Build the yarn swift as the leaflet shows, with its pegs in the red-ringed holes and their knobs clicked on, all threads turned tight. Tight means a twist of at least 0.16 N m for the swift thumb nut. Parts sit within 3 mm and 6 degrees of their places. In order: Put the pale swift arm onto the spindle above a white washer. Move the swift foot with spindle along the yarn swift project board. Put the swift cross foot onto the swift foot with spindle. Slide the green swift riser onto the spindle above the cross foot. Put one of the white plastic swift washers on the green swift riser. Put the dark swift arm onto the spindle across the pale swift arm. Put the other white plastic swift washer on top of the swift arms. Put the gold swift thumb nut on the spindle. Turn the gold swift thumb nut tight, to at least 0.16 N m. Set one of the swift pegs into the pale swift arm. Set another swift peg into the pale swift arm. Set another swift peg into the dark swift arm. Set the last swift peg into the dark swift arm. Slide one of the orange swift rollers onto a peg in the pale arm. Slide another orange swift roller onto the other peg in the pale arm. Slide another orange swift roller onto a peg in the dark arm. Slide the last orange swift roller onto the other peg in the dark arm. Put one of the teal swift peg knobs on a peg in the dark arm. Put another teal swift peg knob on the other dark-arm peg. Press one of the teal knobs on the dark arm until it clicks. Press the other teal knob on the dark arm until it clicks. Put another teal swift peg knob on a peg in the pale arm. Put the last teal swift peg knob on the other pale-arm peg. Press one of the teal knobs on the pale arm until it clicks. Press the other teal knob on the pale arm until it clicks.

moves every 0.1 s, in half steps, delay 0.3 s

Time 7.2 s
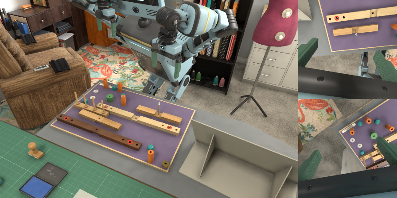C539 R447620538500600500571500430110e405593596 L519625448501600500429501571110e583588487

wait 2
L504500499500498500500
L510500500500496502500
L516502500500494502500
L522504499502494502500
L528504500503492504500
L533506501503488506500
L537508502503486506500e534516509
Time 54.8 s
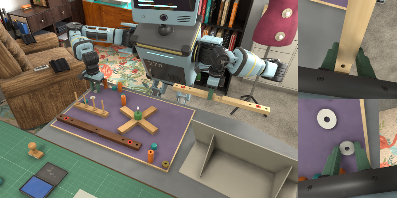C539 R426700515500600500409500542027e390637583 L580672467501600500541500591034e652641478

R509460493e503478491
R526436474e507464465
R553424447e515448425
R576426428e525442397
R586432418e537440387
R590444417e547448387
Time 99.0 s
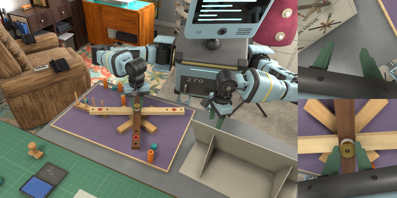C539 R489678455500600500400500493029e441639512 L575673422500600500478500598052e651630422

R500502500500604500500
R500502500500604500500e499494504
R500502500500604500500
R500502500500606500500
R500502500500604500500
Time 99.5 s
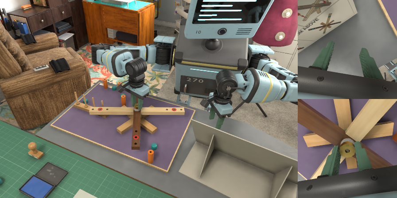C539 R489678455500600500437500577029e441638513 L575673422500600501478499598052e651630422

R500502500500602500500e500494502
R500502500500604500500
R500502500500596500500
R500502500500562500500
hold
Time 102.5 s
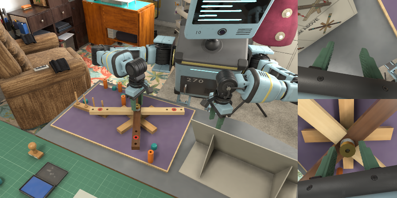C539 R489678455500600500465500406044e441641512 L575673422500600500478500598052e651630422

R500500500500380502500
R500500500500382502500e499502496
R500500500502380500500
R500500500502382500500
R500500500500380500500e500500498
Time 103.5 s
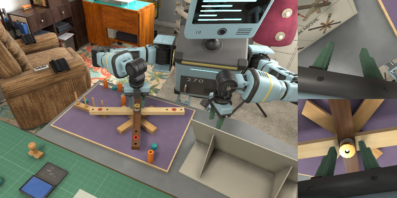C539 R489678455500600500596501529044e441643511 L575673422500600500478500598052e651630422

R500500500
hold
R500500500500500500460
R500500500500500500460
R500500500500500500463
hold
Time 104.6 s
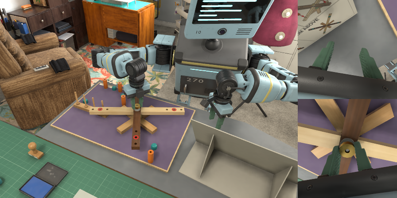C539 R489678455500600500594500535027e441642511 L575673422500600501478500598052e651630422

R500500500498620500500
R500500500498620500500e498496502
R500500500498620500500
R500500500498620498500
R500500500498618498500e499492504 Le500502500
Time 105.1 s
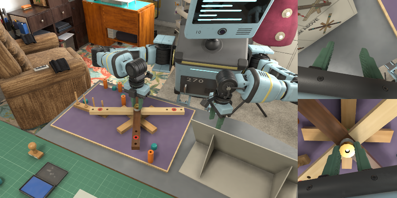C539 R489678455500600500574500433027e441642512 L575673422500600501478500598052e651630422

R500500500498620500500
R500500500498620500500
R500500500498620500500
R498500500500620500500e501494504
R498500500500618500500
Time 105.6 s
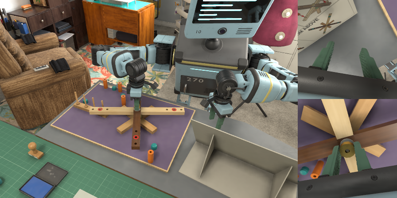C539 R489678455500600500473500404027e441640512 L575673422500600501478499598052e651630422

R500500500498618500500
R500500500498618500500e501492504
R500500500500620500500
R500500500500618500500
R500500500500620500500
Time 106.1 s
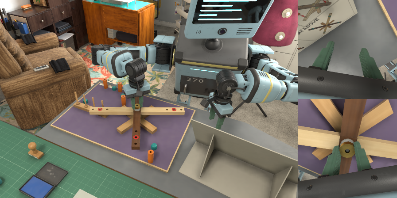C539 R489679455500600500402500481027e441639513 L575673422500600501478500598052e651630422

R500500500500620500500e500494502
R500500500500620500500
R500500500500618500500
R500500500500618500500e500492502
R500500500500620500500
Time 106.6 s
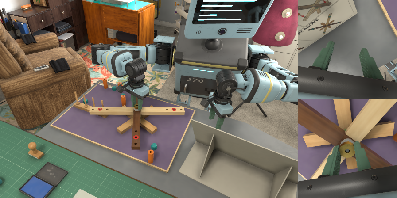C539 R489679455500600500439500579027e441638513 L575673422500600501478500598052e651630422

R500500500500620500500
R500500500500594500500
R500500500500544500500
R500500500500512500500
hold
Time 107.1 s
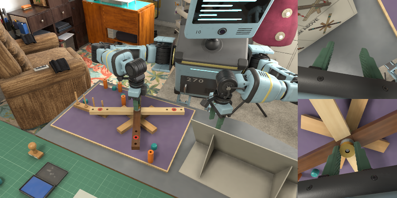C539 R489679455500600500547500588027e441637513 L575673422500600501478500598052e651630422

hold
R500500500500500500517
hold
hold
hold
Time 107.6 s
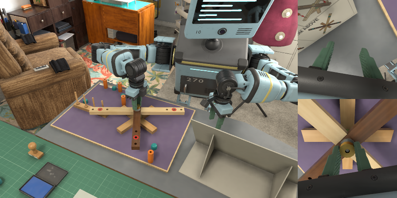C539 R489679455500600500552500586035e441637513 L575673422500600501478500598052e651630422

R500500500500474502500
R500500500500426502500e500498500
R500500500500392500500
R500500500500382500500
R500500500500380500500
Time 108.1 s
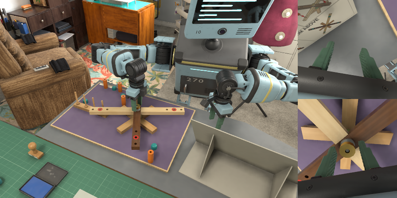C539 R489679455500600500529500596044e441637513 L575673422500600500478500598052e651630422

R500500500502380500500e500498500
R500500500502382502500
R500500500500380500500
R500500500500380500500
R500500500500382500500
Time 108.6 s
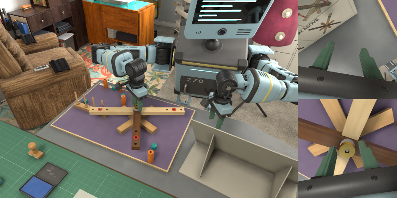C539 R489679455500600500428500569044e441638513 L575673422500600500478500598052e651630422

R500500500500382500500e500502500
R500500500500382500500
R500500500500382500500
R500502500500380500500e502500500
R500500500500380500500
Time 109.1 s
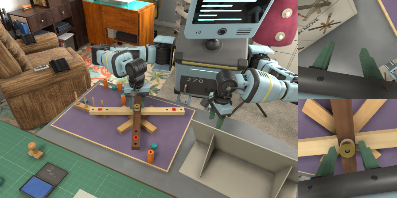C539 R489679455500600500406500467044e441640512 L575673422500600500478500598052e651630422

R500498500500380502500
R500500500500380502500
R500502500500380500500e500502502
R500500500502380500500
R500500500502382500500
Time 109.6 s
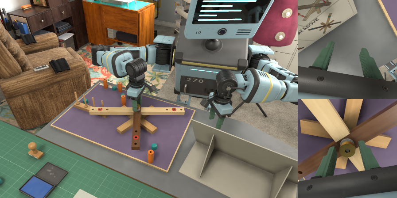C539 R489679455499600500487500401044e441641512 L575673422500600500478500598052e651630422

R500500500500382500500
R500500500500380500500e500502498
R500500500500380502500
R500500500500380502500
R500500500500380500500e498500500
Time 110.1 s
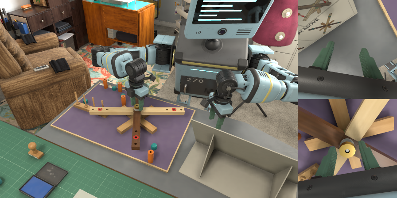C539 R489679455500600500583500444044e441642512 L575673422500600501478500598052e651630422

R500500500502380500500
R500500500500408500500
R500500500500454500500
hold
hold
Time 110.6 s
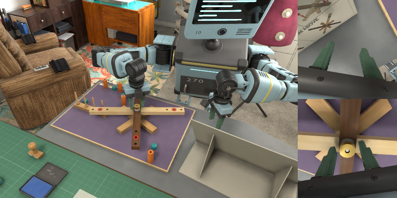C539 R489679455500600500590500544044e441643512 L575673422500600500478500598052e651630422

R500500500500502500460
R500500500500500500460
R500500500500500500464
hold
R500500500500508500500
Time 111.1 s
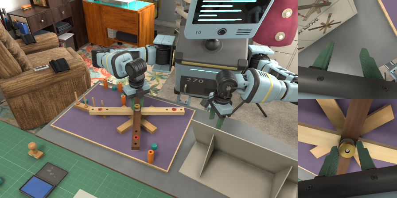C539 R489679455500600500587500548029e441643512 L575673422500600500478500598052e651630422

R500500500500550500500
R500500500500594500500
R500500500500614500500e498490500
R500500500500620500500
R500500500500620500500
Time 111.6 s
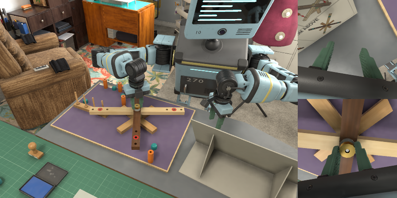C539 R489679455500600500599500515029e441643511 L575673422500600501478500598052e651630422

R500500500500620500500
R500500500498620500500e498494502
R500500500498620500500
R500500500500618500500
R500500500500620498500e500494502 Le500502500
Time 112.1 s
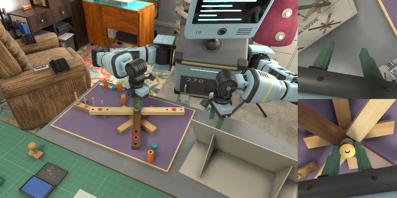C539 R489679455500600500557500418029e441641512 L575673422500600501478499598052e651630422

R500500500498620498500
R500500500498620500500
R500500500500620500500
R500500500500620500500e501492504
R500500500500620500500
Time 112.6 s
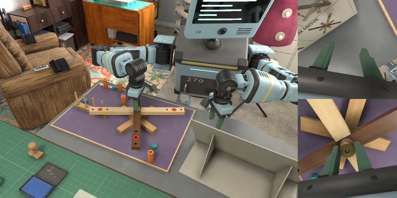C539 R489679455500600500443500418029e441640512 L575673422500600501478500598052e651630422

R500500500498620500500
R500500500498620500500
R500500500500620500500e500492502
R500500500500620500500
R500500500500620500500
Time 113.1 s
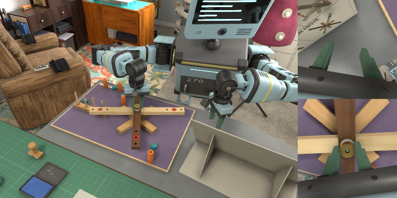C539 R489679455500600499400500503029e441640513 L575673422500600500478500598052e651630422

R500500500500620500500
R500500500500620500500e500492502
R500500500498620500500
R500500500498620500500
R500500500500618498500
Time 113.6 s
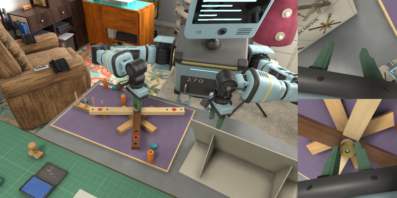C539 R489679455500600500459500591029e441638513 L575673422500600501478500598052e651630422

R500500500500612498500e499492506
R500500500500572500500
hold
R500500500500504500500
hold
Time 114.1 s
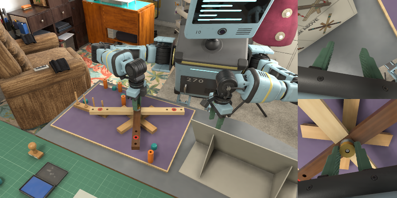C539 R489679455500600500551500586029e441637513 L575673422500600501478499598052e651630422

R500500500500500500516
hold
hold
hold
R500500500500492500500
R500500500500450500500
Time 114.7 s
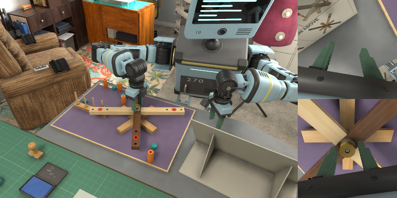C539 R489679455500600500553500585044e441637513 L575673422500600500478500598052e651630422

R500500500500406500500
R500500500500384500500
R500500500500382500500e500502500
R500500500500380500500
R500500500500382500500
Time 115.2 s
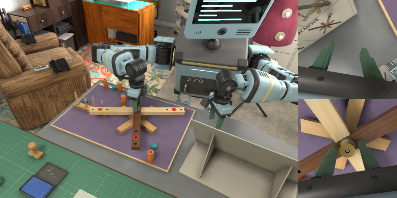C539 R489679455500600500509500600044e441638513 L575673422500600500478500598052e651630422

R500502500500382502500
R500500500500380502500e500500500
R500500500500380500500
R500498500500380500500
R500500500500380500500
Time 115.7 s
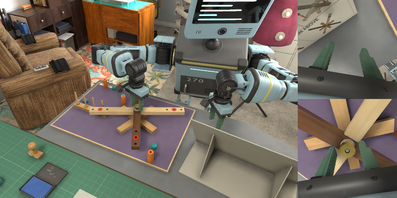C539 R489679455500600500415500553044e441639513 L575673422500600501478500598052e651630422

R500500500502380500500e502498498
R500500500502380502500
R500500500500380500500
R500502500500380500500
R500500500500382500500
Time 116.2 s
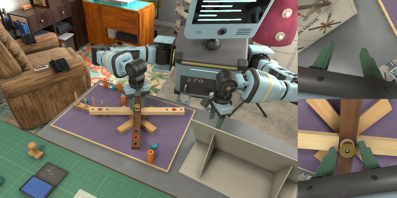C539 R489679455500600500415500447044e441639512 L575673422500600500478500598052e651630422

R500500500500382500500e502500502
R500500500500382500500
R500500500500380500500
R500500500500380502500
R500500500500380502500e499502496
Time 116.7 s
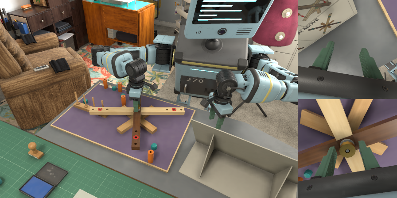C539 R489679455500600500509500400044e441641512 L575673422500600501478500598052e651630422

R500500500502380500500
R500500500502382500500
R500500500500382500500e498498500
R500500500500380500500
R500500500500388502500
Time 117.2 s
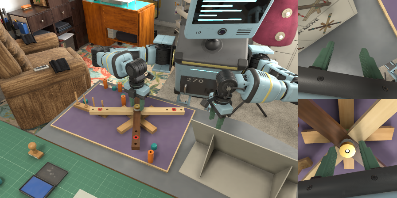C539 R489679455500600500593500464044e441643512 L575673422500600500478500598052e651630422

R500500500500430502500
R500500500500474500500
hold
hold
R500500500500500500460
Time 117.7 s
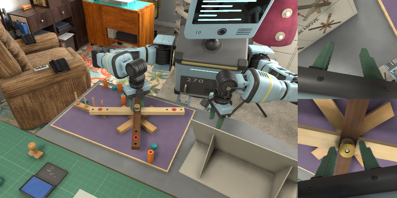C539 R489679455500600500588500548044e441643511 L575673422500600500478500598052e651630422

R500500500500500500460
R500500500500500500464
hold
R500500500500510500500
R500500500500550500500
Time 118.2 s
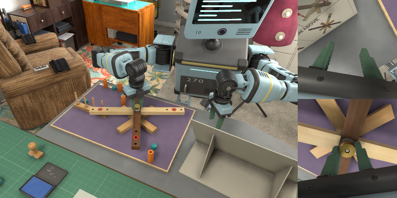C539 R489679455500600500588500548029e441643512 L575673422500600500478500598052e651630422

R500500500500594500500e498494502
R500500500500614500500
R500500500500618500500
R500500500500618500500e498496502
R500500500498620500500
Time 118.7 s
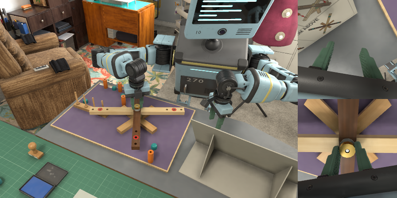C539 R489679455500600500600500503029e441642512 L575673422500600500478500598052e651630422

R500500500498620500500
R500500500500618500500e501494504 Le500502500
R500500500500620498500
R500500500498620498500
R500500500498620500500e501494504 Le500500500
